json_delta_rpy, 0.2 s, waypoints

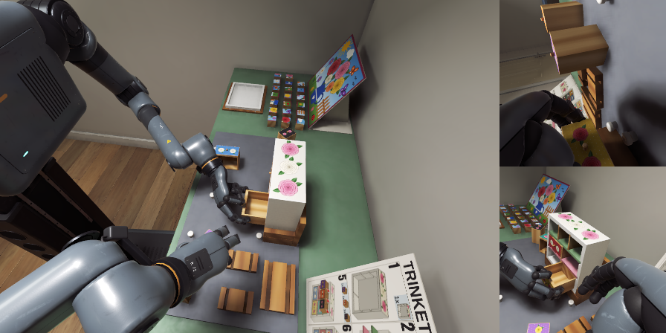R 454 -178 239, -20 37 -91, 87 49 1, 74, tips 17 1 124, 28 92 125, 6 92 125, -13 40 67. L 531 11 91, 86 -9 -50, 11 99 0, 80, tips 17 1 124, 28 -96 125, 6 -96 125, -13 -42 57. Base. Camera 547 -357 719, -1 64 -77, 100 4 2

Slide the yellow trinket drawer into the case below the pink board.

{"right": {"position": {"x": 0.5, "y": 0.0, "z": -0.2}, "thumb": {"thumb_x": 0.1, "thumb_y": 0.1, "thumb_z": 0.0}, "index": {"index_x": 0.2, "index_y": 0.2, "index_z": 0.0}, "middle": {"middle_x": 0.0, "middle_y": 0.2, "middle_z": 0.0}, "ring": {"ring_x": -0.1, "ring_y": 0.0, "ring_z": 0.1}}, "left": {"position": {"x": 16.6, "y": -1.4, "z": 0.0}, "rotation": {"roll": -0.2, "pitch": -0.4, "yaw": -0.5}, "grip": 0.68, "thumb": {"thumb_x": 1.2, "thumb_y": -21.5, "thumb_z": 0.7}, "index": {"index_x": -1.0, "index_y": 10.6, "index_z": 1.1}, "middle": {"middle_x": 0.0, "middle_y": 11.3, "middle_z": -0.2}, "ring": {"ring_x": 0.2, "ring_y": 0.8, "ring_z": 0.4}}}
